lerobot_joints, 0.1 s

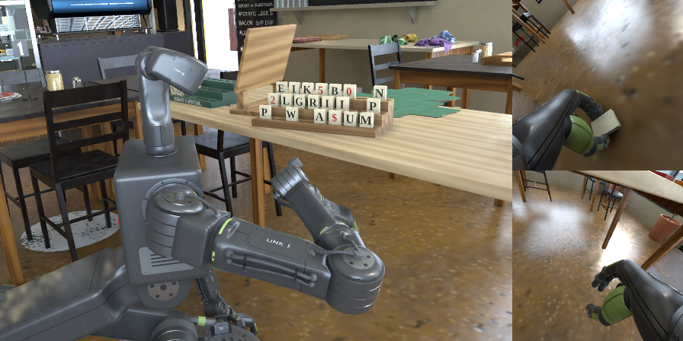R joints 76 31 -75 133 -136 98 -72, 402 -19 594, 6 33 -94, 99 -16 1, 30, tips 15 24 124, 23 69 125, 6 69 125, -10 40 66, -21 39 59. L joints 5 34 -79 45 -42 -37 152, 226 392 15, 1 1 -100, -83 -55 -2, 31, tips 15 -23 124, 24 -69 125, 6 -68 125, -10 -40 59, -21 -40 54. Torso joints 8. Base. Camera 56 -1023 1127, 16 94 -32, 98 -18 -4
{"right_j1.pos": 75.6, "right_j2.pos": 30.5, "right_j3.pos": -74.6, "right_j4.pos": 132.9, "right_j5.pos": -135.7, "right_j6.pos": 97.9, "right_j7.pos": -72.4, "right_grip.pos": 31, "right_thumb_x.pos": 15.1, "right_thumb_y.pos": 24.1, "right_thumb_z.pos": 124.5, "right_index_x.pos": 23.5, "right_index_y.pos": 69.2, "right_index_z.pos": 124.9, "right_middle_x.pos": 6.4, "right_middle_y.pos": 69.5, "right_middle_z.pos": 125.1, "right_ring_x.pos": -9.6, "right_ring_y.pos": 40.1, "right_ring_z.pos": 66.3, "right_little_x.pos": -21.2, "right_little_y.pos": 39.3, "right_little_z.pos": 59.3, "left_j1.pos": 4.7, "left_j2.pos": 34.0, "left_j3.pos": -78.8, "left_j4.pos": 45.4, "left_j5.pos": -42.3, "left_j6.pos": -36.6, "left_j7.pos": 152.3, "left_grip.pos": 32, "left_thumb_x.pos": 15.2, "left_thumb_y.pos": -22.7, "left_thumb_z.pos": 124.3, "left_index_x.pos": 23.8, "left_index_y.pos": -68.7, "left_index_z.pos": 125.3, "left_middle_x.pos": 6.0, "left_middle_y.pos": -68.4, "left_middle_z.pos": 124.9, "left_ring_x.pos": -9.6, "left_ring_y.pos": -39.8, "left_ring_z.pos": 59.0, "left_little_x.pos": -21.2, "left_little_y.pos": -39.6, "left_little_z.pos": 53.9, "t1.pos": 8.3, "forward.pos": 0.0, "left.pos": 0.0, "turn_left.pos": 0.0}

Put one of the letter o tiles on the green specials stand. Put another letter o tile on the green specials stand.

{"right_j1.pos": 75.6, "right_j2.pos": 30.5, "right_j3.pos": -74.6, "right_j4.pos": 132.9, "right_j5.pos": -135.7, "right_j6.pos": 97.9, "right_j7.pos": -72.4, "right_grip.pos": 32, "right_thumb_x.pos": 15.2, "right_thumb_y.pos": 24.0, "right_thumb_z.pos": 124.4, "right_index_x.pos": 23.4, "right_index_y.pos": 69.3, "right_index_z.pos": 124.8, "right_middle_x.pos": 6.0, "right_middle_y.pos": 70.0, "right_middle_z.pos": 125.6, "right_ring_x.pos": -9.6, "right_ring_y.pos": 39.9, "right_ring_z.pos": 66.2, "right_little_x.pos": -21.1, "right_little_y.pos": 39.4, "right_little_z.pos": 59.3, "left_j1.pos": 4.6, "left_j2.pos": 34.4, "left_j3.pos": -78.7, "left_j4.pos": 46.3, "left_j5.pos": -41.9, "left_j6.pos": -36.9, "left_j7.pos": 151.8, "left_grip.pos": 17, "left_thumb_x.pos": 16.9, "left_thumb_y.pos": -40.9, "left_thumb_z.pos": 119.4, "left_index_x.pos": 22.8, "left_index_y.pos": -59.4, "left_index_z.pos": 123.2, "left_middle_x.pos": 5.6, "left_middle_y.pos": -59.3, "left_middle_z.pos": 121.9, "left_ring_x.pos": -9.7, "left_ring_y.pos": -40.4, "left_ring_z.pos": 57.7, "left_little_x.pos": -20.9, "left_little_y.pos": -40.1, "left_little_z.pos": 53.2, "t1.pos": 8.3, "forward.pos": 0.0, "left.pos": 0.0, "turn_left.pos": 0.0}
